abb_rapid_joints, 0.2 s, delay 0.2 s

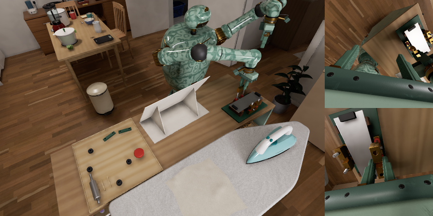R joints 129 -11 -115 64 -79 93 126, 511 97 142, -1 1 -100, -100 -2 1, 18. L joints 160 55 -112 102 -107 140 33, 412 300 332, -1 -1 -100, 64 -77 0, 88. Torso joints 239. Base. Camera 1045 -732 889, -63 31 -72, 50 87 -6
T_ROB_R: MoveAbsJ [129.5,-11.4,-114.8,63.6,-78.9,92.6,125.7], vmax, fine, tool0;
T_ROB_R: g_MoveTo 17.8;
T_ROB_L: MoveAbsJ [159.5,54.7,-111.8,102.0,-106.9,140.3,33.2], vmax, fine, tool0;
T_ROB_L: g_MoveTo 87.9;
Set_torso [238.9];
Set_base [0.0,0.0,0.0];

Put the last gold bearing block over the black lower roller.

T_ROB_R: MoveAbsJ [128.6,-11.3,-115.1,64.4,-79.2,91.3,126.9], vmax, fine, tool0;
T_ROB_R: g_MoveTo 0.0;
T_ROB_L: MoveAbsJ [159.5,54.7,-111.8,102.1,-106.9,140.3,33.2], vmax, fine, tool0;
Set_base [0.1,0.2,0.0];
